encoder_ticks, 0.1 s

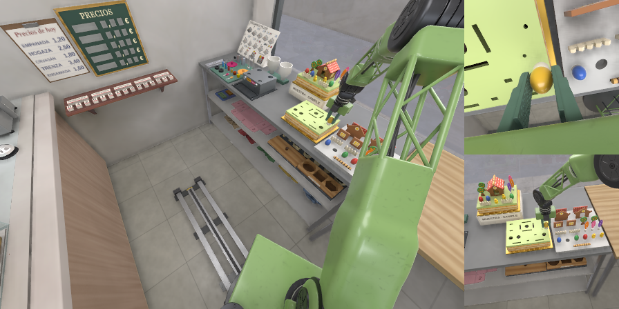R joints -6 49 89 0 42 32, 947 91 92, 0 0 -100, -44 -90 0, 28. Torso joints 664. Camera 6 230 760, 54 29 -79, 47 -88 0
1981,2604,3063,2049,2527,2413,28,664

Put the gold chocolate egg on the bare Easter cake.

1962,2637,2977,2050,2577,2432,27,664
